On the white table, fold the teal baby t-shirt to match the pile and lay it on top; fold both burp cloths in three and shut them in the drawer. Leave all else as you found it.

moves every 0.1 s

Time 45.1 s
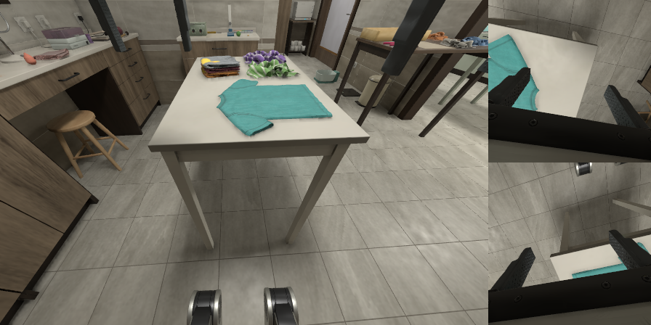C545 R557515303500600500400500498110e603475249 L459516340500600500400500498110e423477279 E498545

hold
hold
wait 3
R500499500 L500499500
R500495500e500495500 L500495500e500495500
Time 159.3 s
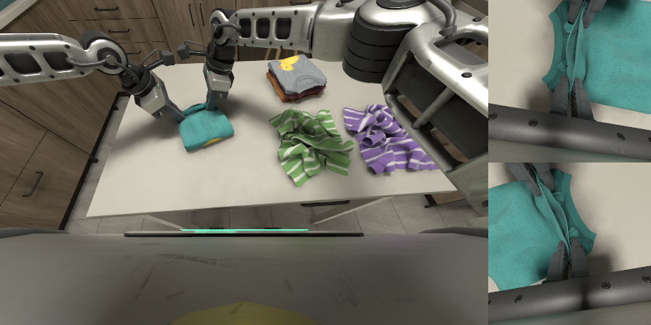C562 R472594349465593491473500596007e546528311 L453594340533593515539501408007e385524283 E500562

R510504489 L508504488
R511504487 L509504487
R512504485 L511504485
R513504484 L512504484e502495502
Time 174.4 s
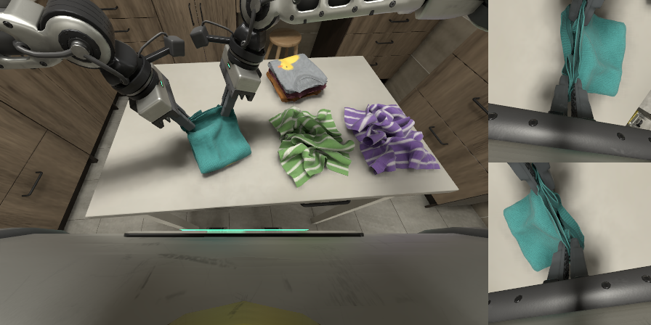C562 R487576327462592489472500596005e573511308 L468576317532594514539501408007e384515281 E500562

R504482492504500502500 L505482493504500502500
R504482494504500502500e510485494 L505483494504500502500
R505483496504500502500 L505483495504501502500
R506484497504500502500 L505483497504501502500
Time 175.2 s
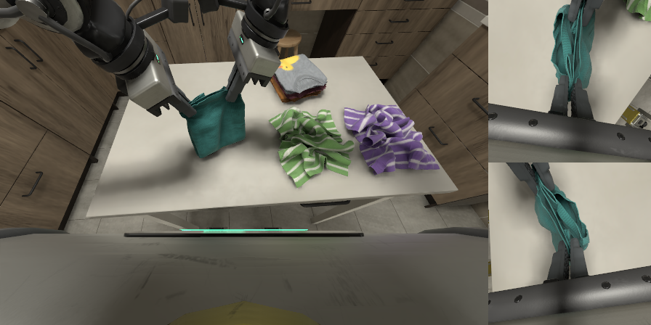C562 R492562325457590501474486596005e583502302 L472562315527593525537514408007e388506283 E500562

R508485504505501502500 L507485504505502502500
R508485505504501502500 L507485506505502502500
R508486506504502502500 L508485507504502502500
R509486507505502502500 L509486508504501502500
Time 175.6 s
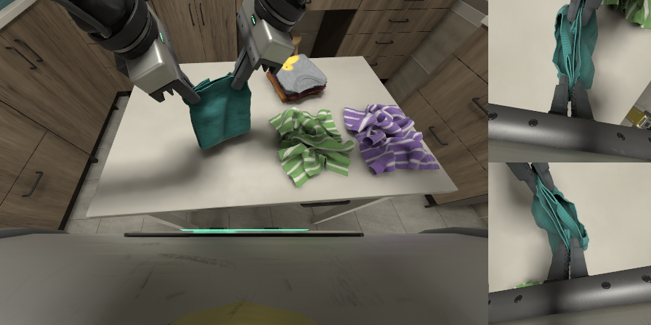C562 R495555327454588508477479595005e588500299 L476555318525592531534522408007e391502285 E500562

R510486508505501502500 L509487509505501502500
R510487509504501502500 L509487511505502502500
R510487511504502502500 L510487513504502502500
R511487513505502502500 L510487514504502502500
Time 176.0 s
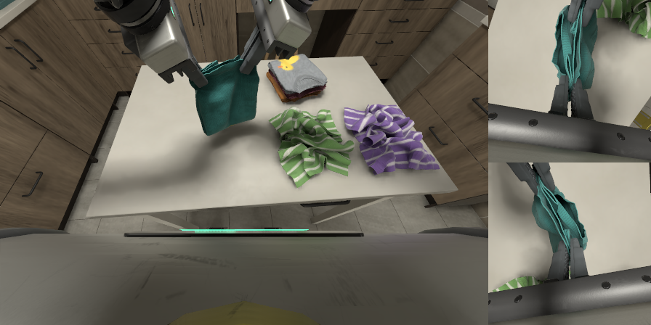C562 R499550331452587514479473594005e592499296 L480550322523591536531528409007e396498288 E500562

R512487513505502502500 L511487514505502502500
R512488514505502502500 L511488516505501502500
R511489515504501502500e507498494 L510489517504501502500
R506494510 L506494511503501501500
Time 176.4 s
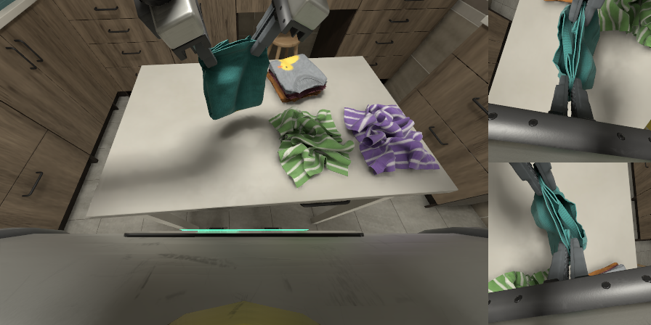C562 R505544338450584522483466592005e596499293 L485544330521588542528535411007e402495292 E500562

R502498503501501501500 L502498503
hold
R500500500
hold
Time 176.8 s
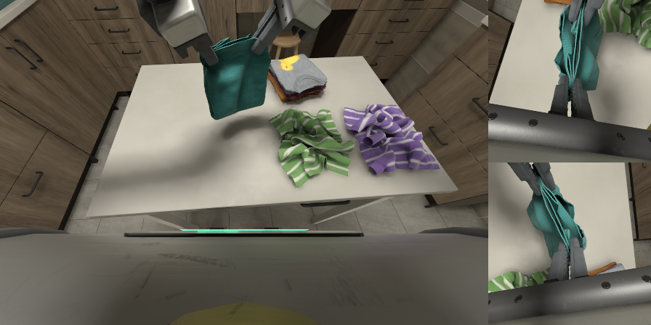C562 R505544338449583522483465592005e597499292 L485544330521588542528536411007e403495292 E500562

hold
hold
hold
hold
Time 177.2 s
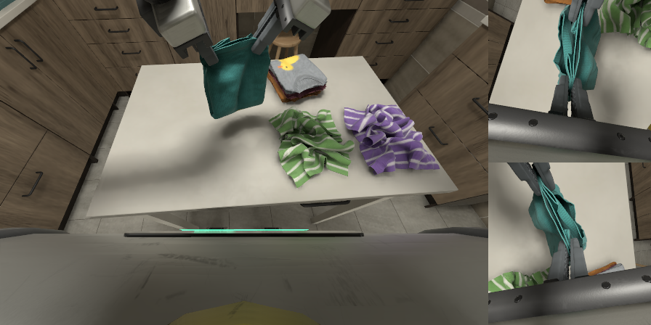C562 R505544338449583522483465592005e597499292 L485544330521588542528536411007e403495292 E500562

hold
hold
hold
hold
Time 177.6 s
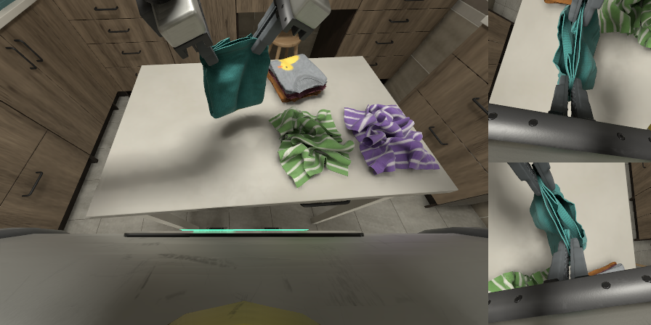C562 R505544338449583522483465592005e597499292 L485544330521588542528536411007e403495292 E500562

hold
hold
hold
hold
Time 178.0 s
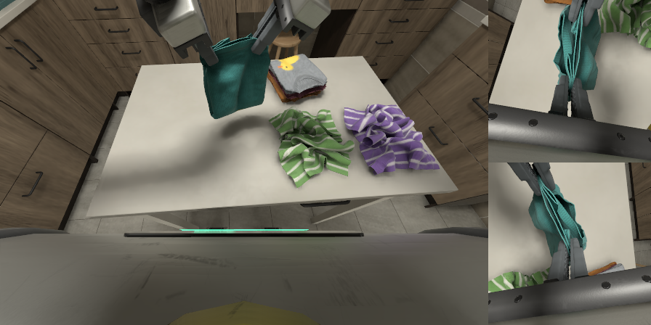C562 R505544338449583522483465592005e597499292 L485544330521588542528536411007e403495292 E500562

hold
hold
hold
hold
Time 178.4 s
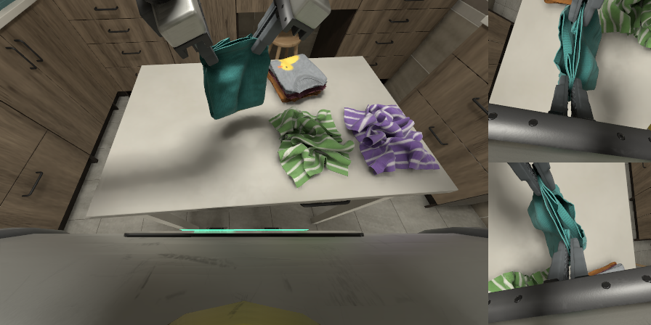C562 R505544338449583522483465592005e597499292 L485544330521588542528536411007e403495292 E500562

hold
hold
hold
hold
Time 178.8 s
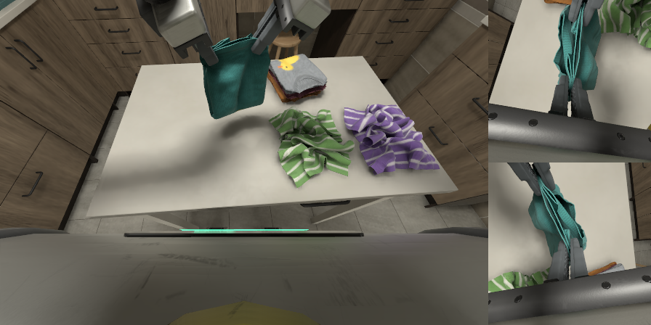C562 R505544338449583522483465592005e597499292 L485544330521588542528536411007e403495292 E500562

hold
hold
hold
hold
hold
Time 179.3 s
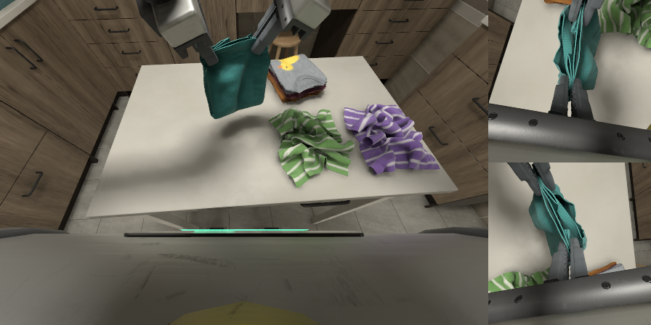C562 R505544338449583522483465592005e597499292 L485544330521588542528536411007e403495292 E500562

hold
R501500501 L501500501
R507499505503500501500 L507500505502500501500e509494503
R514499510505500502500 L514499510505501502500
R518500512506501502500 L518498513506501503500
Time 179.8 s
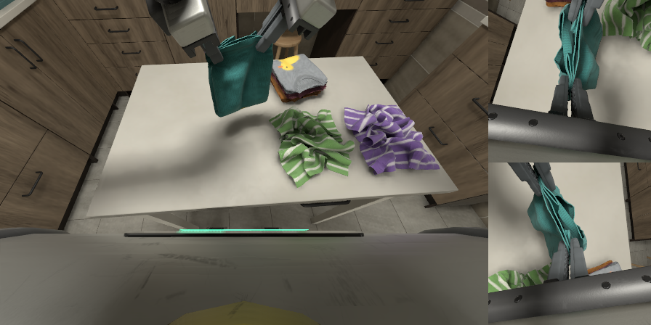C562 R507544339449582525484462591005e600500291 L487544331520587544527538412007e407493293 E500562

R518500513506501502500 L517499514506501502500
R517499513506501502500 L516500514506501502500
R516499514506501502500 L516499514506501502500
R516499514506501502500 L516499515506501502500
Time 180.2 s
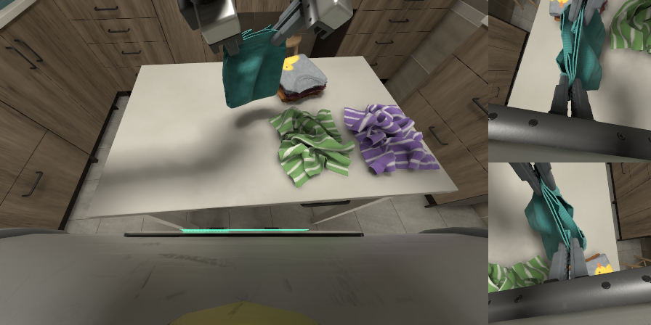C562 R516544346446578533486453587005e605503287 L496544338517583552524548416007e415491298 E500562

R516499514506501503500 L515499515506501502500
R516499515506501502500 L515499515506501502500
R516499516506501502500 L515499515506501502500
R515498516506501502500 L515499516506501502500
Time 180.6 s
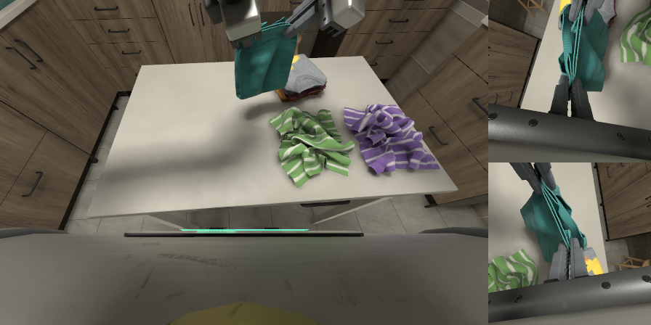C562 R523543353444572541489445583005e609507284 L502543345516579559521556420007e423491301 E500562

R514499515506501502500 L514499516506501503500
R514499516506501503500 L514499516506501503500
R514499516506501503500 L514499516506500502500
R514499516506501502500 L513499517506500502500
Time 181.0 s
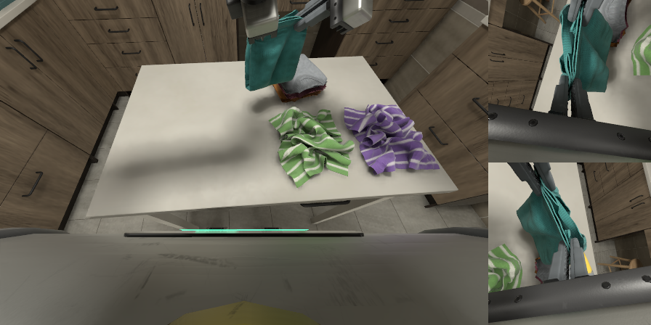C562 R528543359442567547492439579005e612510282 L508543351514575565518563424006e431491303 E500562

R514499517507501502500 L513498517506501502500
R513500517506501502500e502503498 L513499517506501501500e516500502
R513499517505501502500 L513500518505501501500
R513499517504500501500 L512499518505501502500
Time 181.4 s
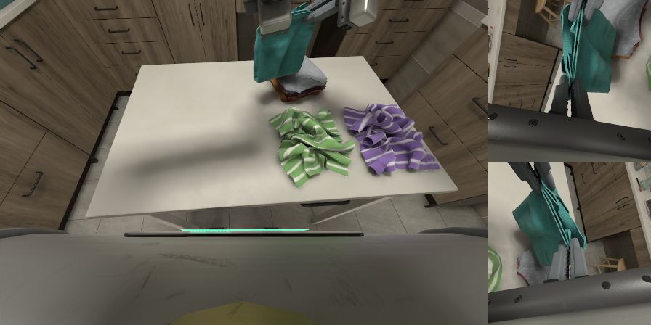C562 R535543367441560554495431572005e613512281 L515543360512568572516570431006e439492304 E500562

R513501518504500501500 L512500518505500502500
R512501519505501502500 L512501519504500501500
R511501519505501502500 L512501519504500501500
R511501519505500501500 L511501519505501501500
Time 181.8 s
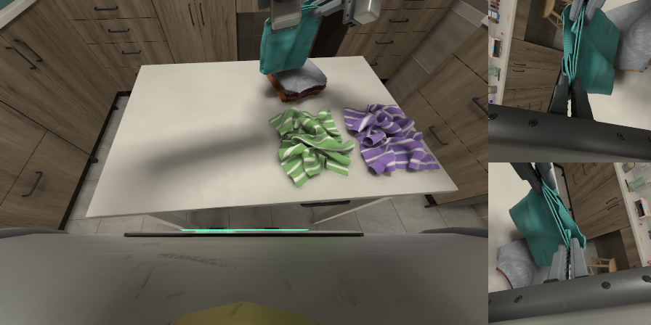C562 R540543374440556557497427568005e613516283 L519543368511565576514574434006e446495305 E500562

R511501520504500501500 L511501520505501501500
R511501521504501502500 L511501521505500502500
R511502521505501502500 L511502521504500502500
R511502521505500502500 L510502521504501501500
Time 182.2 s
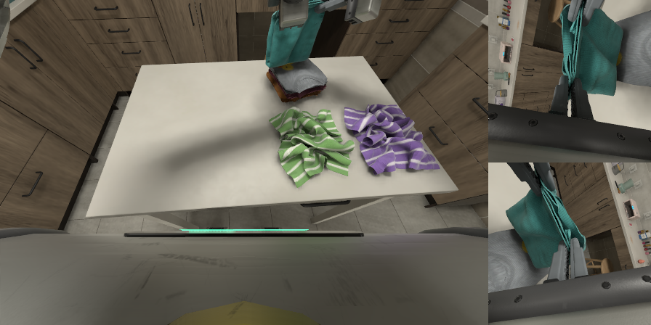C562 R546544384439550562499422563005e611520286 L525544378510559580512579440006e454499306 E500562

R510502521504500501500 L510502521505501501500
R510502522504501501500 L510502522505500502500
R509502521505501502500 L509502521504500501500
R506502513 L505500513503500501500
